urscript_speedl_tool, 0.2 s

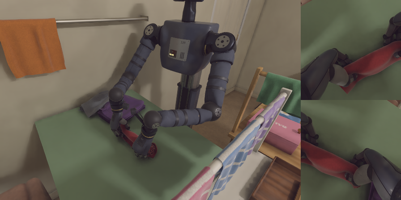R -113 602 633, 53 83 16, -63 51 -59, 13, tips 16 33 124, 21 62 125, 4 61 125, -13 58 122, -28 59 109. L -19 602 532, 20 83 52, 63 -51 59, 15, tips 17 -32 124, 21 -62 125, 4 -61 124, -13 -58 122, -28 -58 109. Base. Camera 1441, 1 53 85, 100 -3 0

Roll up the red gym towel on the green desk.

speedl(in_tool([0.003, 0.023, -0.010, -0.26, -0.01, -0.06]), a=5) # right
rq_move(255) # right
set_thumb([0.000, -0.016, 0.006]) # right
set_index([0.004, 0.005, 0.003]) # right
set_middle([0.000, 0.000, 0.000]) # right
set_ring([0.000, 0.008, 0.001]) # right
set_little([0.000, 0.005, 0.000]) # right
speedl(in_tool([0.004, -0.021, -0.014, 0.22, -0.01, 0.05]), a=5) # left
rq_move(255) # left
set_thumb([-0.004, 0.014, 0.004]) # left
set_index([0.002, -0.007, 0.005]) # left
set_middle([0.000, 0.000, 0.000]) # left
set_ring([-0.001, -0.005, -0.004]) # left
set_little([0.000, -0.010, 0.000]) # left
set_base([0.000, 0.000, 0.00])
